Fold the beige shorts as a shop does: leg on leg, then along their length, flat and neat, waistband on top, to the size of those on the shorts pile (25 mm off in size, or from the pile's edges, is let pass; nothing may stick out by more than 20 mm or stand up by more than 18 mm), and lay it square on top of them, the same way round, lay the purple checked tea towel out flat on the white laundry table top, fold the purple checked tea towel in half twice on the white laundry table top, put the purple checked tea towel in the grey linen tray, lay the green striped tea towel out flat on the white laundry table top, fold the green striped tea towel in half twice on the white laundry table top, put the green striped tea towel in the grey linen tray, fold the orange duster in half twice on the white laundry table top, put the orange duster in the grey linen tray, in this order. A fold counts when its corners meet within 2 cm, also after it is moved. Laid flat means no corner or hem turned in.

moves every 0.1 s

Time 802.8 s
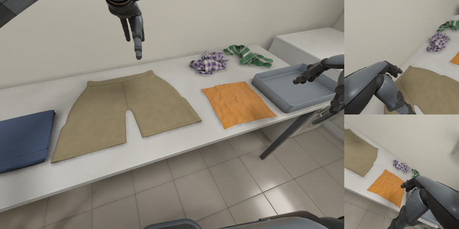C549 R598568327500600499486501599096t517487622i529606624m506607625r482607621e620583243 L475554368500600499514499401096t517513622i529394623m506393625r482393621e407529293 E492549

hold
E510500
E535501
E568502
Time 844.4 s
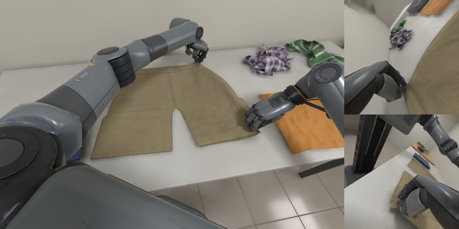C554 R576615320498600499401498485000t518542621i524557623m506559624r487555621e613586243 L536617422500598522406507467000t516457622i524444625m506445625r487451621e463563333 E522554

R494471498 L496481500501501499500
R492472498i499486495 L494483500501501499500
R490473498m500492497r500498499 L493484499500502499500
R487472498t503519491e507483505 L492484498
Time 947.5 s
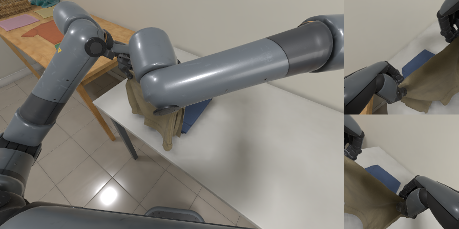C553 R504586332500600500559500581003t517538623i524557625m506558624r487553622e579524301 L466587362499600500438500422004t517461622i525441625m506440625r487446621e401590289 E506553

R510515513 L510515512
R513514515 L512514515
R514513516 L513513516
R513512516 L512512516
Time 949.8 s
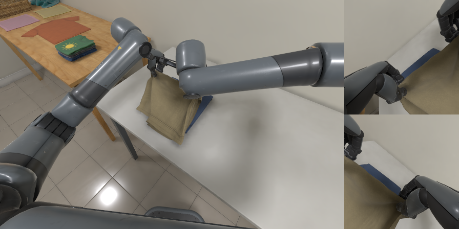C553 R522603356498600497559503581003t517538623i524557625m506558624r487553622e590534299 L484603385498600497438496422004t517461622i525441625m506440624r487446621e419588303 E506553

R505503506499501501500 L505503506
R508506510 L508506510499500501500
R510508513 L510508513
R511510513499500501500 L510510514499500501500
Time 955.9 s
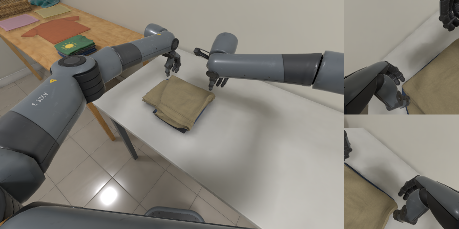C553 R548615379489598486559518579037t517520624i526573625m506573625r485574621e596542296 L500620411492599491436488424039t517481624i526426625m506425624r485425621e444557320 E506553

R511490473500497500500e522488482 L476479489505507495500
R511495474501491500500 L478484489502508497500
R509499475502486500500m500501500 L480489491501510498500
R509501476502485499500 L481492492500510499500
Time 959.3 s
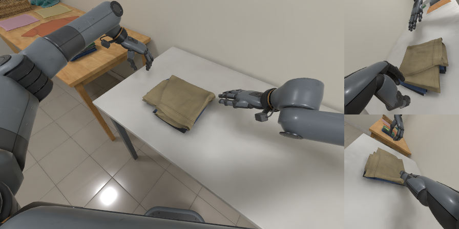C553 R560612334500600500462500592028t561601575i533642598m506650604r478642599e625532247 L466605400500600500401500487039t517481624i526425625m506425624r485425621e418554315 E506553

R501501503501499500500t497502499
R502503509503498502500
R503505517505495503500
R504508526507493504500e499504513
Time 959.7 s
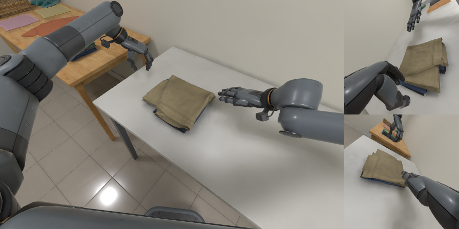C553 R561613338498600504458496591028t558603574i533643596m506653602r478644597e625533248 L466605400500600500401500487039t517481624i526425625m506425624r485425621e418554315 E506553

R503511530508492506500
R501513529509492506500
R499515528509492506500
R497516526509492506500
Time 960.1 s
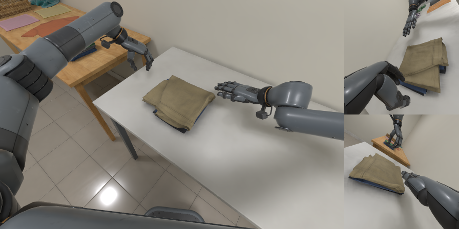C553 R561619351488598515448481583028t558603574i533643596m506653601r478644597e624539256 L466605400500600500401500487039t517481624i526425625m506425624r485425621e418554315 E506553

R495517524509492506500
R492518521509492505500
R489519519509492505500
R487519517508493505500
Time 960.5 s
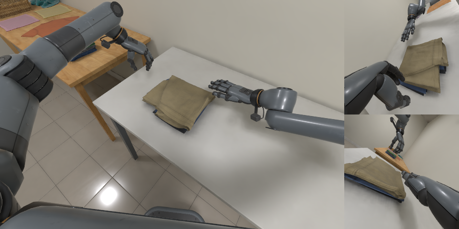C553 R557627361478594526440466572028t558603574i533643596m506653601r478644597e623553262 L466605400500600500401500487039t517481624i526425625m506425624r485425621e418554315 E506553

R485520515506495504500
R485519513504498502500
R486517510
R489513508500500500500
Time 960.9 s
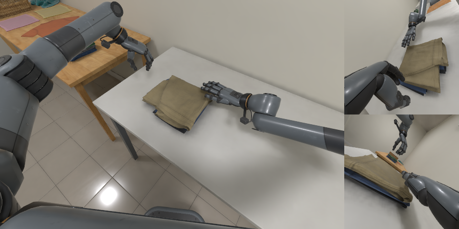C553 R551636367473591530438459567028t558603574i533643596m506653601r478644597e619566267 L466605400500600500401500487039t517481624i526425625m506425624r485425621e418554315 E506553

R493508505
R497503502
hold
hold
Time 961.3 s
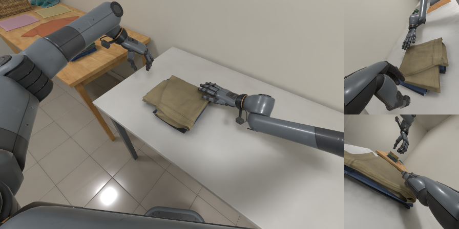C553 R549638369473591530438459567028t558603574i533643596m506653601r478644597e618568269 L466605400500600500401500487039t517481624i526425625m506425624r485425621e418554315 E506553

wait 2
R500500500
R500502500
R500503500
R500504500
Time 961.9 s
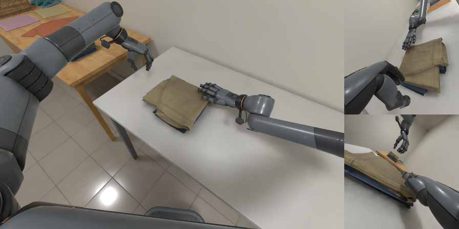C553 R549639369473591530438459567028t558603574i533643596m506653601r478644597e618568269 L466605400500600500401500487039t517481624i526425625m506425624r485425621e418554315 E506553

R500505500
R500505500
R500504500
R500504499
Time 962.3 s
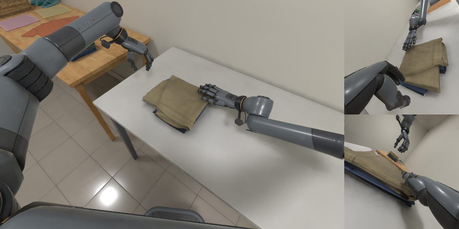C553 R549640369473591530438459567028t558603574i533643596m506653601r478644597e617570269 L466605400500600500401500487039t517481624i526425625m506425624r485425621e418554315 E506553

R500505499
R500505500
R500504501
R500504500
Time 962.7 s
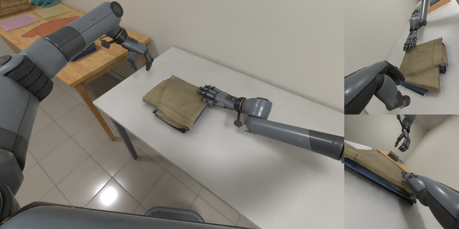C553 R549643369473591530438459567028t558603574i533643596m506653601r478644597e617571269 L466605400500600500401500487039t517481624i526425625m506425624r485425621e418554315 E506553

R500504499
R500504500
R500504500
R500504500
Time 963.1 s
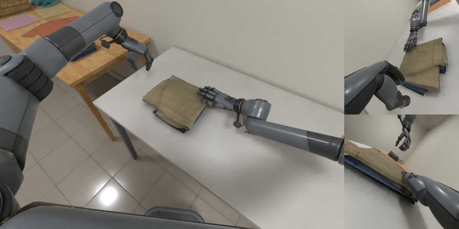C553 R549645369472591530438459567028t558603574i533643596m506653601r478644597e616573269 L466605400500600500401500487039t517481624i526425625m506425624r485425621e418554315 E506553

R500504500
R500504500
R500504500
R500505500
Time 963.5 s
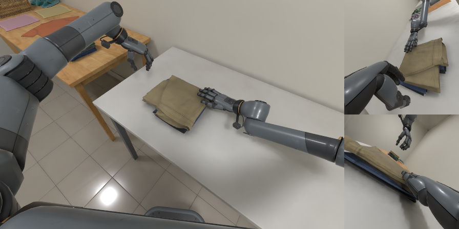C553 R549647369473591530438459567028t558603574i533643596m506653601r478644597e616574269 L466605400500600500401500487039t517481624i526425625m506425624r485425621e418554315 E506553

R500505500
R500504500
R500504500
R500505499
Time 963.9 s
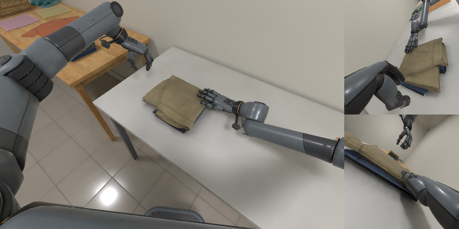C553 R549649369473591530438459567028t558603574i533643596m506653601r478644597e615575269 L466605400500600500401500487039t517481624i526425625m506425624r485425621e418554315 E506553

R500505499
R500505500
R500505500m500499501r500500501
R500506500
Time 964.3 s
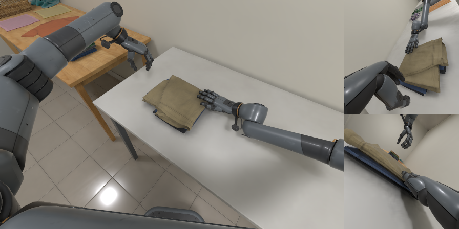C553 R549650369472591530438459567028t558603574i533643596m506654601r478645596e614577269 L466605400500600500401500487039t517481624i526425625m506425624r485425621e418554315 E506553

R500506500
Ri500499501
Rt500500501i500499502m500498502
Rr500499502
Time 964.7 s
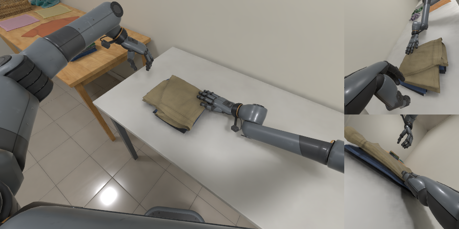C553 R549651369472591530439459567029t558603574i533643595m506654600r478645596e614578269 L466605400500600500401500487039t517481624i526425625m506425624r485425621e418554315 E506553

Ri500498502
Rt501500500m500498502r500498502
Rr500499501
Rt501500500
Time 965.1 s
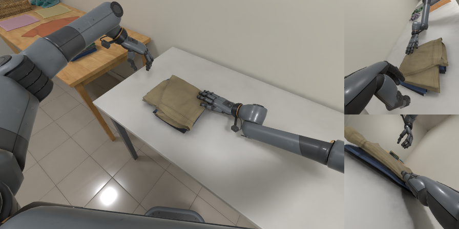C553 R549651369472591530439459567028t559603574i533643596m506653601r478644597e614578269 L466605400500600500401500487039t517481624i526425625m506425624r485425621e418554315 E506553

Rt499500500r500499500
Rt501500500
hold
Rm500499502
hold
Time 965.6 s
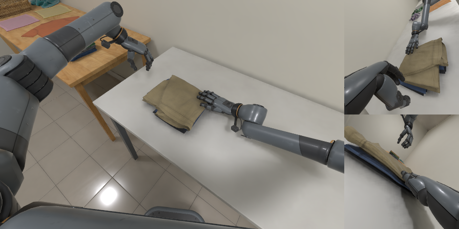C553 R549651369472591530439459567028t559603574i533643596m506653601r478644597e614578269 L466605400500600500401500487039t517481624i526425625m506425624r485425621e418554315 E506553

Rt499500500r500500501
Rt498501500
hold
hold
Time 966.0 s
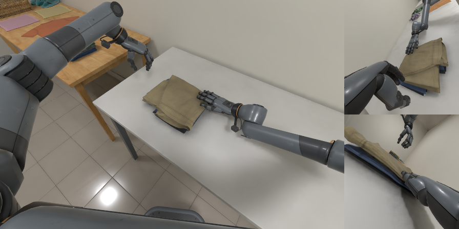C553 R549652369472591530439459567028t558603574i533642596m506653602r478644597e614578269 L466605400500600500401500487039t517481624i526425625m506425624r485425621e418554315 E506553

R500496500
R500488499t500499500
R500482499m500499501
R499479499t500499500i500501500m500500499r500500499
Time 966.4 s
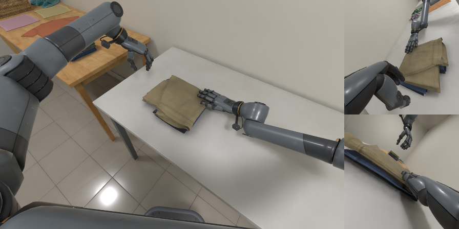C553 R549647368472591530438459567027t558603574i533642597m506652603r478644598e615575268 L466605400500600500401500487039t517481624i526425625m506425624r485425621e418554315 E506553

R498481494t501500500
R494486488t499501500m500501498
R491489480t499501500i500500499m500501499
R488491473t499500500i500501498
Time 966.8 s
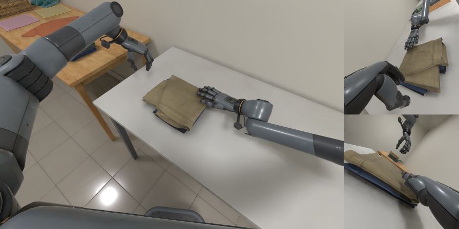C553 R546640363473591530438459568028t558603574i533643597m506652601r478644597e619572264 L466605400500600500401500487039t517481624i526425625m506425624r485425621e418554314 E506553

R486493470
R486496470t501500500i500501498
R487498474i500502497
R490499480i500502497
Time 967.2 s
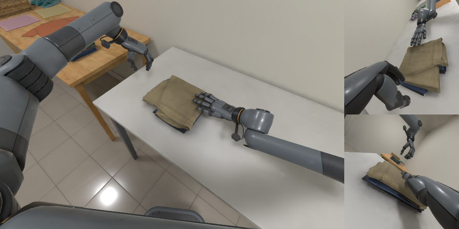C553 R541638352473591530439459568027t558603574i533641599m506653601r478644597e621576254 L466605400500600500401500487039t517481624i526425625m506425624r485425621e418554315 E506553

R495500488i500502497
hold
hold
R492500496500499500500
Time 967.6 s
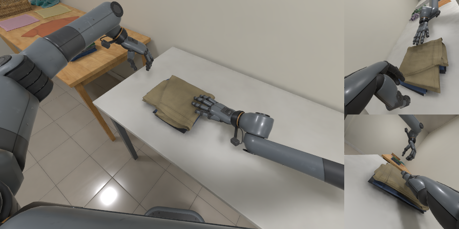C553 R539638348473591530439459568027t559603574i533640600m506653601r478644597e621577252 L466605400500600500401500487039t517481624i526425625m506425624r485425621e418554315 E506553

R482500491500498500500
R474500486500497500500
R470501484500496500500
R471501485501496500500
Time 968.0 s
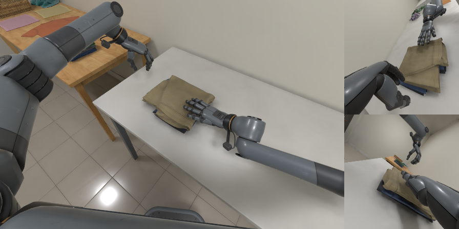C553 R529638342471591529436459565027t559603574i533640600m506653601r478644597e619582252 L466605400500600500401500487039t517481624i526425625m506425624r485425621e418554315 E506553

R474501486501496501500
R479501488500496501500
R483501490500496500500
R488501493500496500500
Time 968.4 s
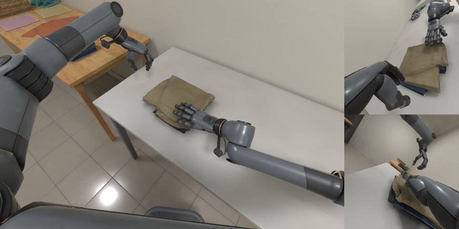C553 R519639337469591528432458560027t559603574i533640600m506653601r478644597e617586253 L466605400500600500401500487039t517481624i526425625m506425624r485425621e418554315 E506553

R492502496500496501500
R496506498500497501500
R499510499
R500511500
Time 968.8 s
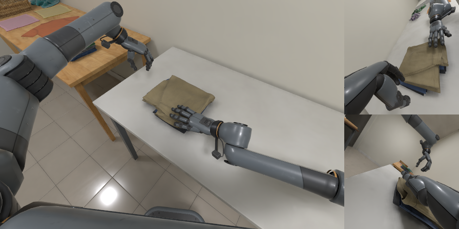C553 R517641336467591527430458557027t559603574i533640600m506653601r478644597e616587254 L466605400500600500401500487039t517481624i526425625m506425624r485425621e418554315 E506553

R500511500
R500506500
hold
hold
R500500500
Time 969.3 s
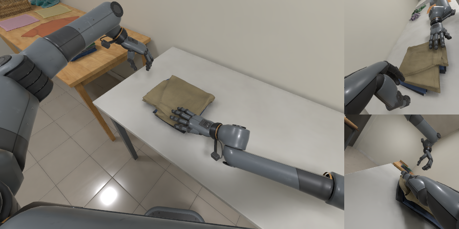C553 R517644336467591527430458558027t559603574i533640600m506653601r478644597e615589254 L466605400500600500401500487039t517481624i526425625m506425624r485425621e418554315 E506553

R500502500
R500504500
R500504500
R500504500
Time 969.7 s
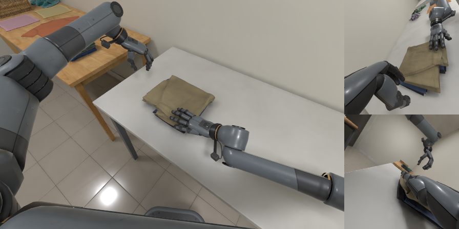C553 R516646336467591527430458558027t559603574i533640600m506653601r478644597e614589253 L466605400500600500401500487039t517481624i526425625m506425624r485425621e418554315 E506553

R500505500
R500505500
R500504500
R500504500
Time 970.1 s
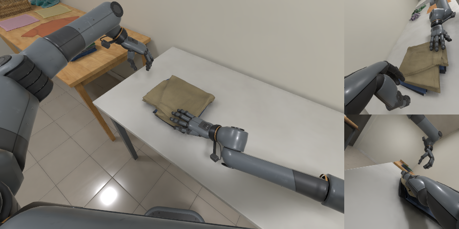C553 R517648336467591527430458558027t559603574i533640600m506653601r478644597e614591253 L466605400500600500401500487039t517481624i526425625m506425624r485425621e418554315 E506553

R500504500
R500504500
R500505500
R501505499r500500501
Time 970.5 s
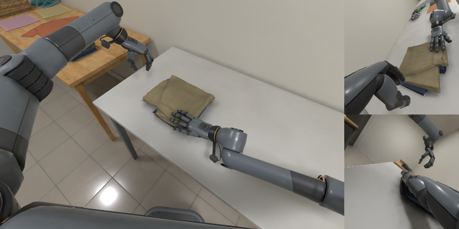C553 R516650336467591527430458558027t559603574i533640600m506653601r478644596e613592253 L466605400500600500401500487039t517481624i526425625m506425624r485425621e418554315 E506553

R501505499
R500505500
R500505500
R500505500m500499502r500498503
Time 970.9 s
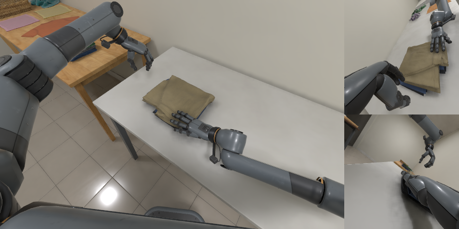C553 R517651336467590527430457557027t559603574i533640600m506654600r478646595e612593252 L466605400500600500401500487039t517481624i526425625m506425624r485425621e418554315 E506553

R500504500
Rm500498503r500497504
Rm500498502r500499502
Rm500497502
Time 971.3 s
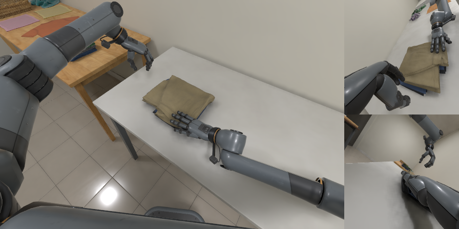C553 R517652336467590527430457557027t559603574i533640600m506654601r478645596e612594252 L466605400500600500401500487039t517481624i526425625m506425624r485425621e418554315 E506553

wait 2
R500502500r500500499
Rm500499502r500500499
hold
Rr500500498
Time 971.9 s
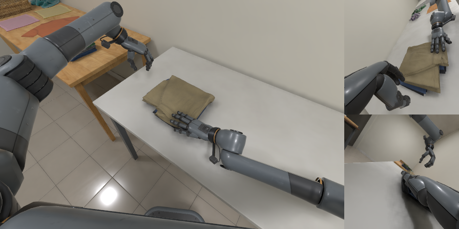C553 R517652336467590527430457557027t559603574i533640600m506653601r478644597e612594252 L466605400500600500401500487039t517481624i526425625m506425624r485425621e418554315 E506553

Rr500500498
R500500500r500501497
R500494500r500502496
R500487499r500503494
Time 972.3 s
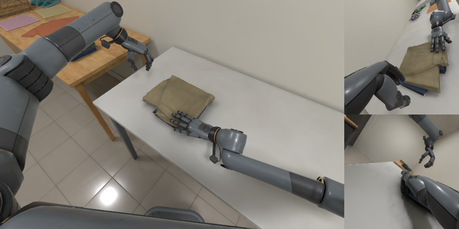C553 R517650336467590527430457558026t558603574i533640600m506652602r478644598e613593252 L466605400500600500401500487039t517481624i526425625m506425624r485425621e418554315 E506553

R500482500r500504493
R500481500m500500499r500503495
R500481499500499499500m500501499r500502498
R500483500
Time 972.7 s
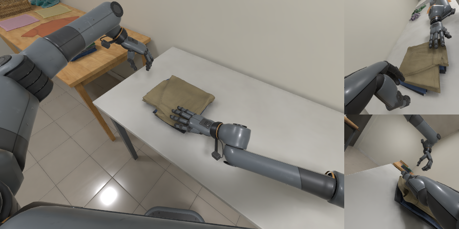C553 R517642336468591527429458557027t558603574i533640600m506653602r478646596e616587254 L466605400500600500401500487039t517481624i526425625m506425624r485425621e418554315 E506553

R500490500
R500497500
Rr500499501
hold
R499500500r500499501
